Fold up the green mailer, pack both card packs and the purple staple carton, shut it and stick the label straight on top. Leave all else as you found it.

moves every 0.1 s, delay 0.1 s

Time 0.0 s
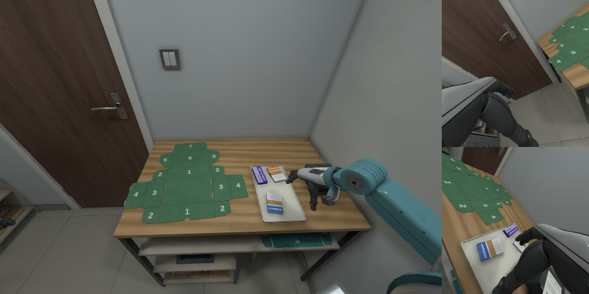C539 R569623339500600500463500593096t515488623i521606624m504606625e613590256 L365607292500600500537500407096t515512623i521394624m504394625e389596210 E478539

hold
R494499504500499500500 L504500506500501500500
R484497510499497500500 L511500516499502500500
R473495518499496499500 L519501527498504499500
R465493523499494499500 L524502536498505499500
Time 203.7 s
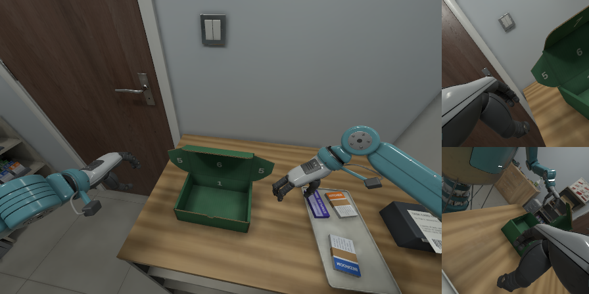C542 R555611321500600500400500492069t515504624i521588625m504589625e616574268 L433599330523591534490537408046t515483624i521423626m504422625e370570238 E498542

R548502513500499500500
R547502513
R547502513
R548502512
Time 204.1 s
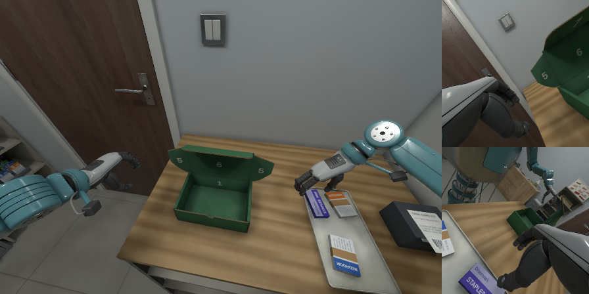C542 R574612326500600500400500491069t515504624i521588625m504589625e620571265 L433599330523591534490537408046t515483624i521423626m504422625e370570238 E498542

R547502513
R545501513
R542502512
R534502509
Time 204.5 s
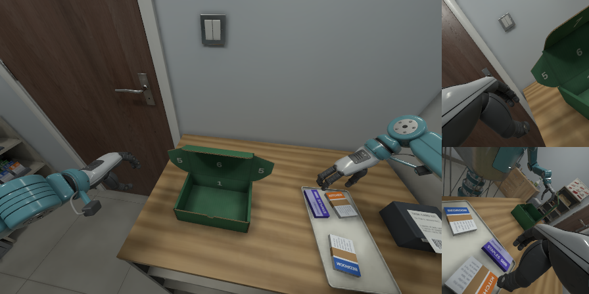C542 R594612331499600500400499491069t515504624i521588625m504589625e620569267 L433599330523591534490537408046t515483624i521423626m504422625e369570238 E498542

R524501506
R512500503
hold
hold
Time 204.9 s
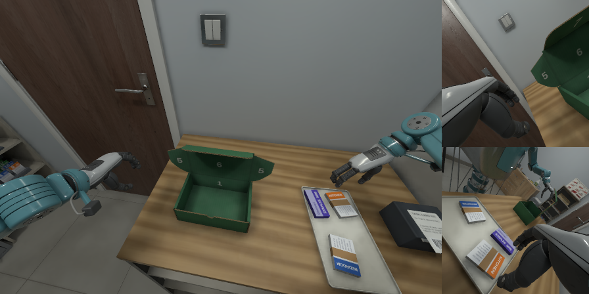C542 R605613333499600500400499491069t515504624i521588625m504589625e618567271 L433599330523591534490537408046t515483624i521423626m504422625e369570238 E498542

R500500500
hold
R499506497
R498517491
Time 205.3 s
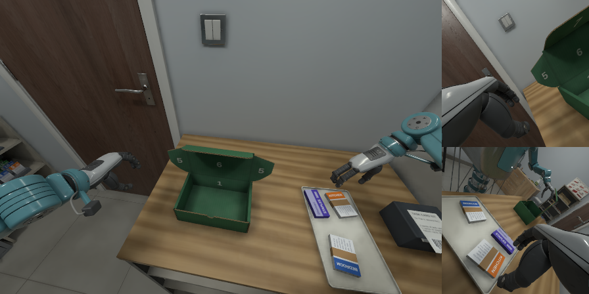C542 R605613333500600500400500491069t515504624i521588625m504589625e618567271 L433599330523591534490537408046t515483624i521423626m504422625e369570238 E498542

R497526486
R497529484
R497528488500499500500
R499524493
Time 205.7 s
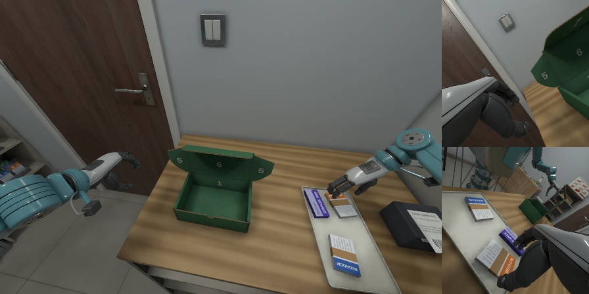C542 R604622329500600500400500491069t515504624i521588625m504589625e620570265 L433599330523591534490537408046t515483624i521423626m504422625e369570238 E498542

R499521498
R500519499e498504502
R500514500
hold
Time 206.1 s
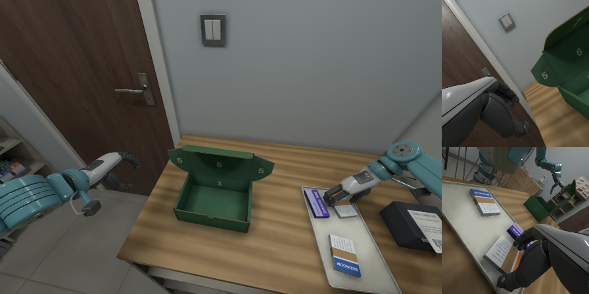C542 R603632327500600500400500490069t515505624i521588625m504589625e619573265 L433599330523591534490537408046t515483624i521423626m504422625e369570238 E498542

R500501500
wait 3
Rt500503500i500497500m500497500
Rt500505500i500495500m500495500
Rt500505500i500495500
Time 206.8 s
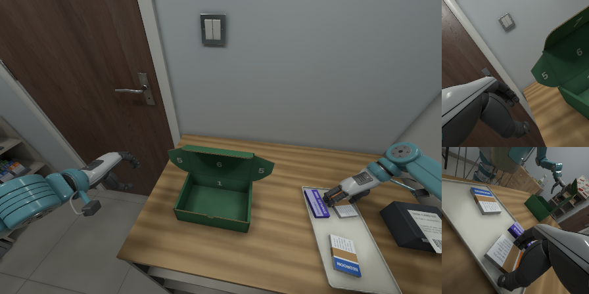C542 R603633327500600500400500490066t515506624i521587625m504587625e619573265 L433599330523591534490537408046t515483624i521423626m504422625e369570238 E498542

Rt500505500i500495500m500495500
Rt500504500i500495500m500495500
Rt500499500i501500500m500495500
Rt500502500i500499500m499500500
Rt500507500i500497500
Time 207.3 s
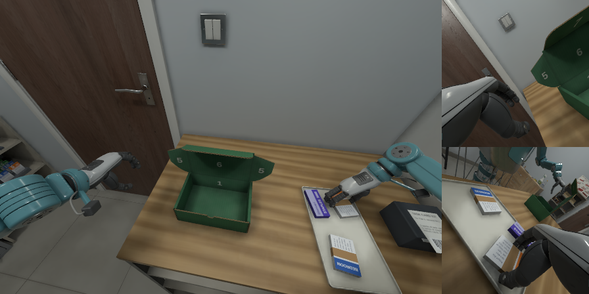C542 R603633327500600500400500490058t515509624i521583625m504582625e619573265 L433599330523591534490537408046t515483624i521423626m504422625e369570238 E498542

Rt501513500i500493500m500499500
Rm501497500
Rt500511499i500492499m501496499
Rt500510499m500495499
hold
Rm500496500
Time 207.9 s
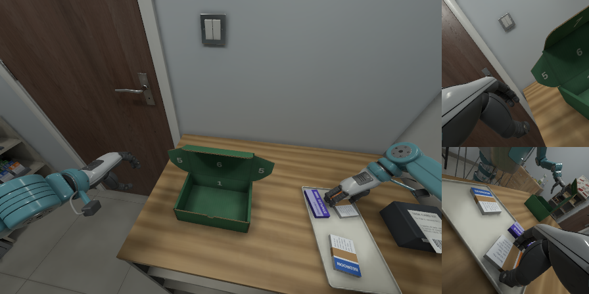C542 R603633327500600500400500490055t515511625i521582625m504582625e619573265 L433599330523591534490537408046t515483624i521423626m504422625e369570238 E498542

R500499500
R500493500
R500484500
R500473501
R499465500
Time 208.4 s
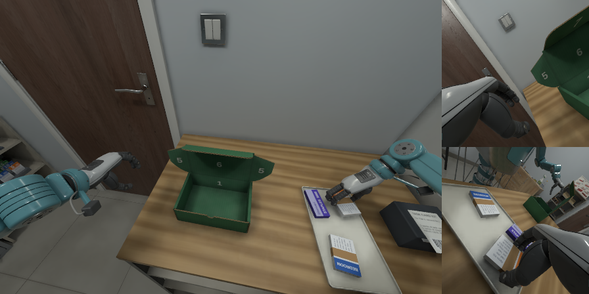C542 R603628327500600500400500490056t515511625i521581625m504582625e620572264 L433599330523591534490537408046t515483624i521423626m504422625e369570238 E498542

R494459498500502500500
R486459496500504501500
R471469492501508501500
R457482488502512502500
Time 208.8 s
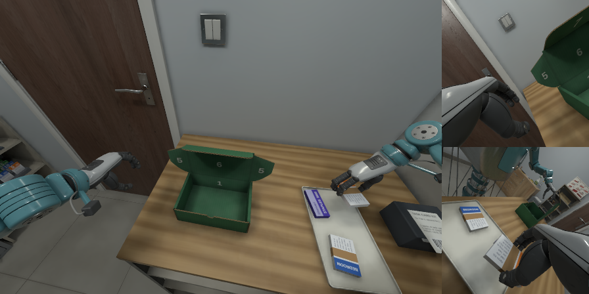C542 R599612326500600501400500495056t515511625i521581625m504582625e623567262 L433599330523591534490537408046t515483624i521423626m504422625e369570238 E498542

R448491485503514502500e513489475
R446495484503515503500
R445496484503515503500
R445496484503514504500
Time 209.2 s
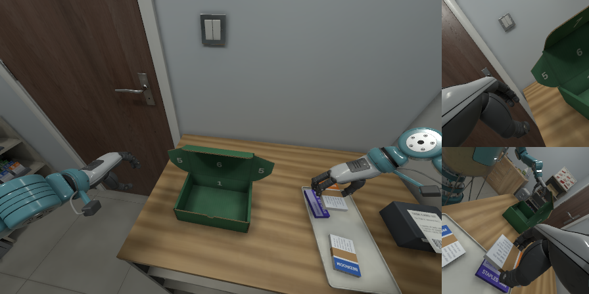C542 R578608320499600505401498515056t515511625i521581625m504582625e628562253 L433599330523591534490537408046t515483624i521423626m504422625e369570238 E498542

R445497486503514503500
R445498488503514503500
R445498493503514503500
R446499498502513503500
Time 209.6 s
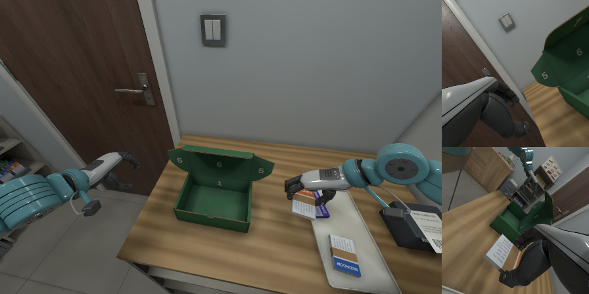C542 R555607315497600510406494534056t515511625i521581625m504582625e628564251 L433599330523591534490537408046t515483624i521423626m504422625e369570238 E498542

R447500503502512503500
R448500507503512502500
R449501509503512502500
R450502511502511502500
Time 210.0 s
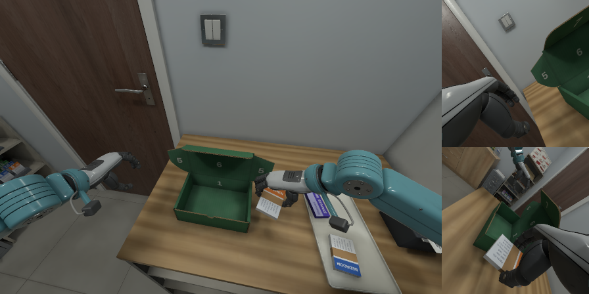C542 R533607317496599514414490550056t515511625i521581625m504582625e618578261 L433599330522591534490537408046t515483624i521423626m504422625e369570238 E498542

R450503511502511502500
R450502511503511502500
R450502510503510502500
R453502510502510501500
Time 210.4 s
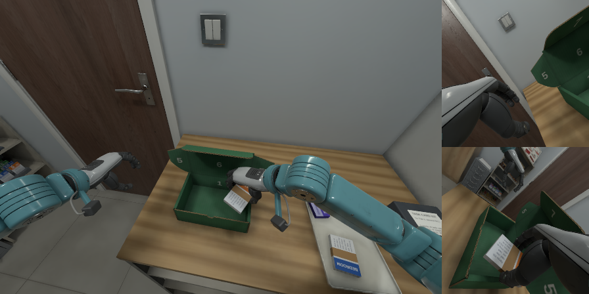C542 R512608321496598517423486562055t515511625i521581625m504582625e598591273 L433599330522591534490537408046t515483624i521423626m504422625e369570238 E498542

R463502508502508501500
R474501505502506501500
R487501502
R495500501
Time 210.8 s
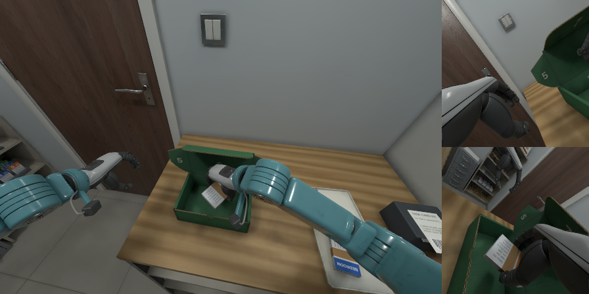C542 R498609324497598520430484570055t515511625i521581625m504582625e580596278 L433599330523591534490537408046t515483624i521423626m504422625e370570238 E498542

hold
hold
hold
R498510503495500498500
R496520506491501496500
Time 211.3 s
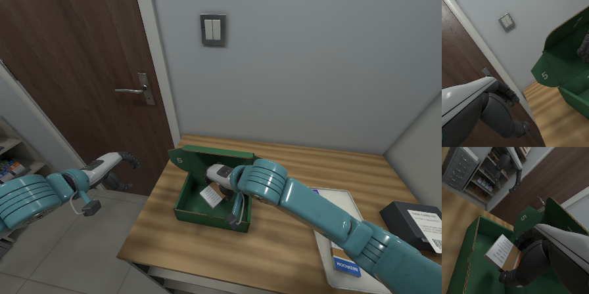C542 R497609325497598520430483570056t515511625i521581625m504582625e579597279 L433599330523591534490537408046t515483624i521423626m504422625e369570238 E498542

R496527508491501496500t502511499
R498530507493500498500
R500531506495500499500
R501530506497500500500
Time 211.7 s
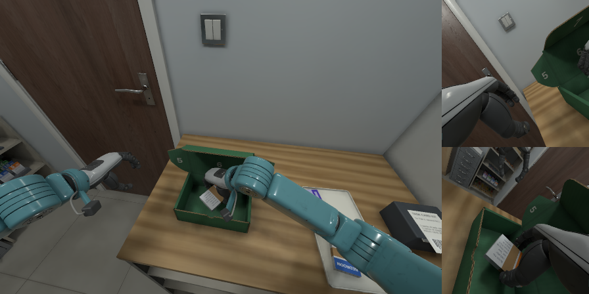C542 R496619327501600508430495572055t516511625i521581625m504582625e576597279 L433599330523591534490537408046t515483624i521423626m504422625e370570238 E498542

R501525505498500501500
R501519503
R501513502499500500500
R501510502499500500500
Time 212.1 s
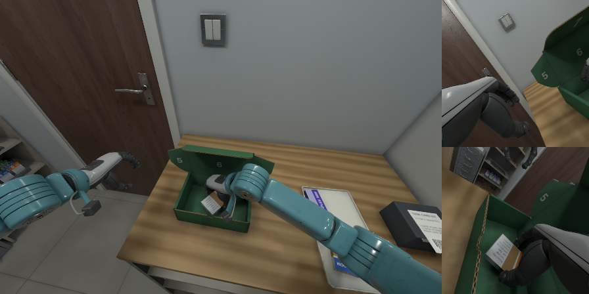C542 R497629329501600505430497572055t516511625i521581625m504582625e576599277 L433599330523591534490537408046t515483624i521423626m504422625e369570238 E498542

R500505501t499511499i499493500
hold
hold
hold
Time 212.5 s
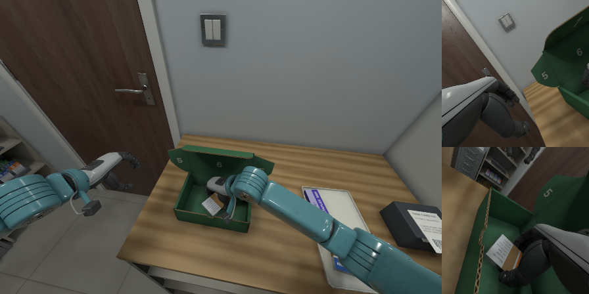C542 R497633329501600504430498572055t515511625i521582625m504582625e576600276 L433599330523591534490537408046t515483624i521423626m504422625e369570238 E498542

hold
Rt500506500i500496500m500498500
Rt501500500i501500500m500499500
Rt500499500i500501500m500501500
Rt500499500i500502500m500502500
Rt500498500i499502500m500503500
Rt500497500i500503500m500503500
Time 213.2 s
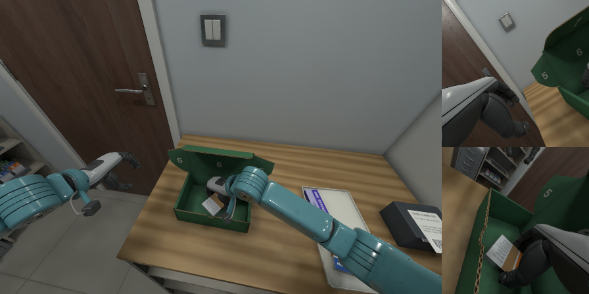C542 R497633329501600504430498572059t515509625i521584626m504584626e576600276 L433599330523591534490537408046t515483624i521423626m504422625e369570238 E498542

Rt500493500i500507500m500507500
hold
hold
hold
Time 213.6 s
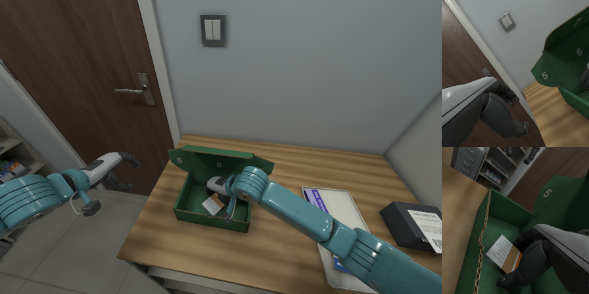C542 R497633329501600504430498572073t515503625i521590626m504591626e576600276 L433599330523591534490537408046t515483624i521423626m504422625e369570238 E498542

Ri500501500
hold
R500496500
R500487500
R500475498501500500500
R499465494503500499500
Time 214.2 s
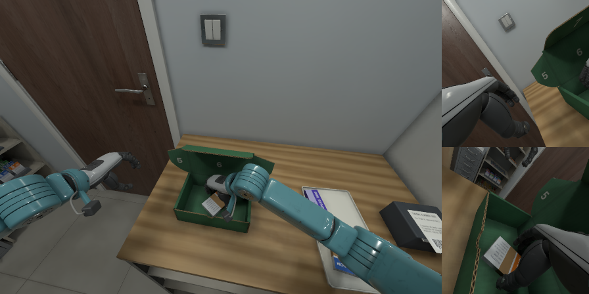C542 R497629329501600504430498572074t515502625i521591626m504591626e576599277 L433599330523591534490537408046t515483624i521423626m504422625e369570238 E498542

R500460490506500500500
R502458488510500503500e509494504
R514465487510498504500
R531478488506495502500
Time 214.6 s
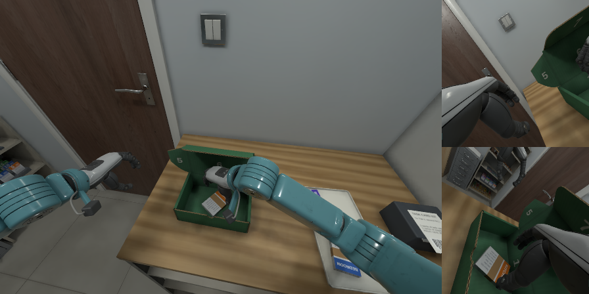C542 R497612325499599515430488571074t515502625i521591626m504591626e577597279 L433599330523591534490537408046t515483624i521423626m504422625e370570238 E498542

R545490490501493500500
R552495491498492499500
R553497492497492499500
R553497492497492499500
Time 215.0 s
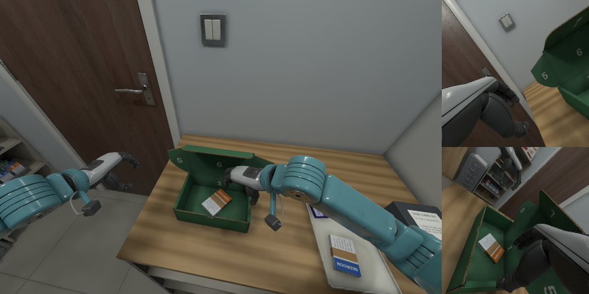C542 R516608321497599517424487563074t515502625i521591626m504591626e595592274 L433599330523591534490537408046t515483624i521423626m504422625e369570238 E498542

R552498491496492499500
R552499489496492498500
R550501487497493498500
R548502484497493499500
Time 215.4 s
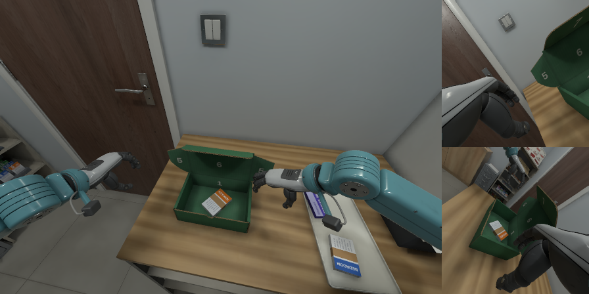C542 R538607317497599512417491554074t515502625i521591626m504591626e616580262 L433599330523591534490537408046t515483624i521423626m504422625e369570238 E498542

R547503482497493499500
R546505480497493498500
R544506478496493498500
R543506477496492499500
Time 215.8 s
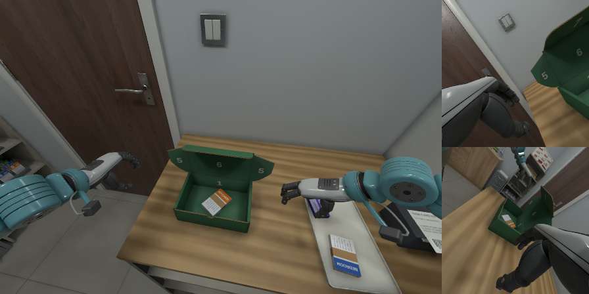C542 R557608308498600508411494546074t515502625i521591626m504591626e630560247 L433599330523591534490537408046t515483624i521423626m504422625e369570238 E498542

R543506478497492499500
R544506478497493498500
R544506479497494498500
R543505479497493499500
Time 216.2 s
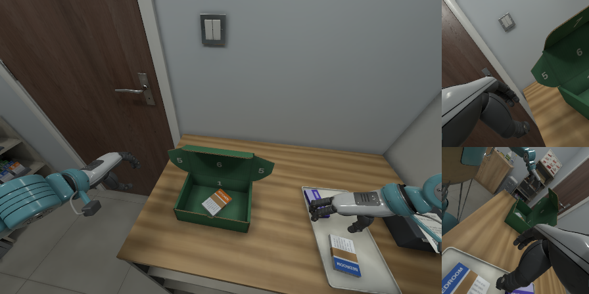C542 R575611299499600503407498537074t515502625i521591626m504591626e634533239 L433599330523591534490537408046t515483624i521423626m504422625e369570238 E498542

R536504481498494499500
R527503485498495499500
R516502490
R507501496499498500500
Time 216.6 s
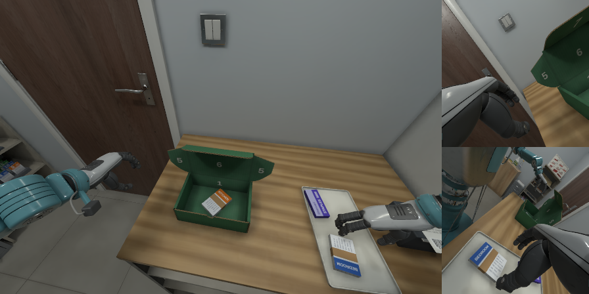C542 R589613292500600500405500530074t515502625i521591626m504591626e632523234 L433599330523591534490537408046t515483624i521423626m504422625e369570238 E498542

hold
hold
R497512495
R493523490500501500500
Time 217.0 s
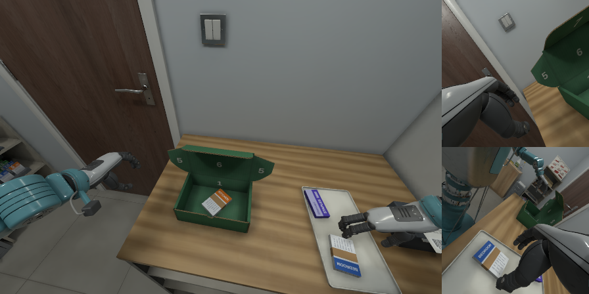C542 R590613291500600500404500529074t515502625i521591626m504591626e632523233 L433599330523591534490537408046t515483624i521423626m504422625e369570238 E498542

R492530489
R493530490
R495526493
R498521497
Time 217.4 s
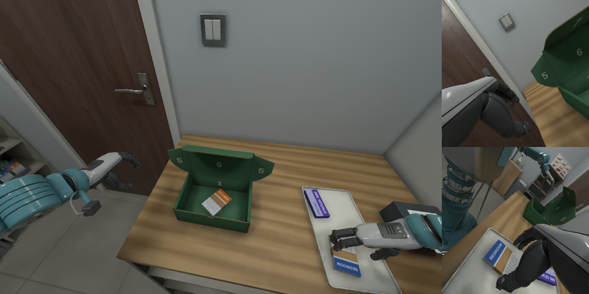C542 R587625287500600500404500529074t515502625i521591626m504591626e633529235 L433599330523591534490537408046t515483624i521423626m504422625e369570238 E498542

R500519499
R500516500
R500510500
hold
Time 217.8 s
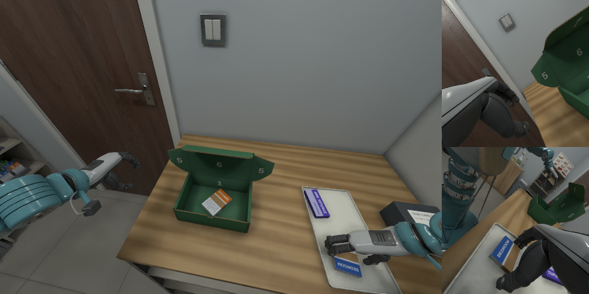C542 R587632286500600500404500529074t515502625i521591626m504591626e634535237 L433599330523591534490537408046t515483624i521423626m504422625e369570238 E498542

hold
Rt500502500i500498500m500497500
Rt500504500i500496500m500495500
hold
Rt500504500i500496500m500495500
Rt500504500i500496500m500495500
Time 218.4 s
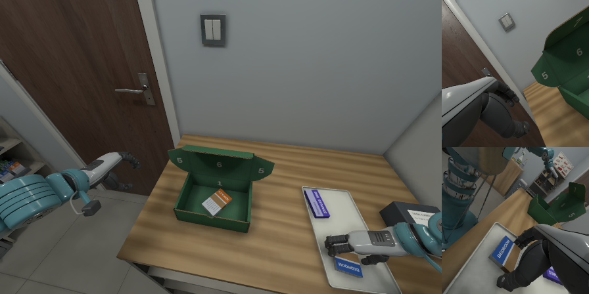C542 R587633286500600500404500529068t515505625i521588626m504588625e634535237 L433599330523591534490537408046t515483624i521423626m504422625e370570238 E498542

Rt500504500i500496500m500495500
Rt500504500i500496500m500495500
Rt500504500i500496500m500495500
Rt500504500i500495500m500495500
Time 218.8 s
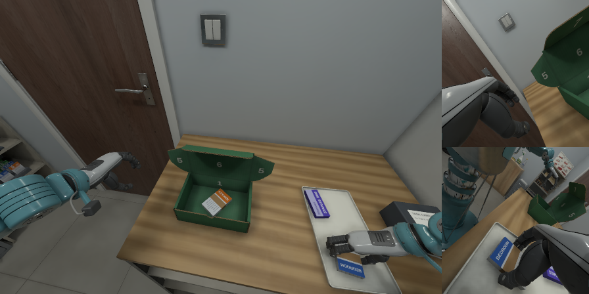C542 R587633286500600500404500529059t515509625i521584626m504583625e634535237 L433599330523591534490537408046t515483624i521423626m504422625e370570238 E498542

Rt500499500m500501500
Rt500503500i500499500m500499500
Rt500508500i500497500m500498500
Rt500512499i500495499m500497499
Rm500496499
Rt500511499i500493499m500495499
hold
